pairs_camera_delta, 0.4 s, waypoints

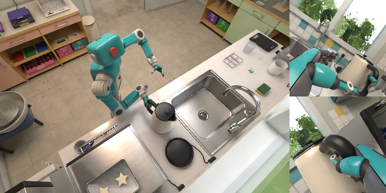R 61 54 980, 89 35 -30, -46 67 -58, 0, tips 23 43 67, 13 26 49, 3 23 47, -6 21 44, -15 20 43. L 88 -159 1090, -29 77 -57, -95 -15 28, 63, tips 10 8 81, 14 -69 82, 3 -70 83, -8 -70 80, -18 -68 68. Camera 1065, 1 -49 -87

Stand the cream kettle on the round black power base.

R: position x=+4 y=+4 z=-6 rotation rx=-1.4 ry=+0.8 rz=-0.5 thumb thumb_x=-1 thumb_y=+0 thumb_z=+0 index index_x=+0 index_y=+5 index_z=-14 middle middle_x=+1 middle_y=+7 middle_z=-11 ring ring_x=+0 ring_y=+9 ring_z=-10 little little_x=+0 little_y=+8 little_z=-13 | L: position x=+0 y=+0 z=+0 thumb thumb_x=+0 thumb_y=+0 thumb_z=+0 index index_x=+0 index_y=+0 index_z=+0 middle middle_x=-1 middle_y=+0 middle_z=-1 ring ring_x=+0 ring_y=+0 ring_z=+0 little little_x=-1 little_y=-1 little_z=+0
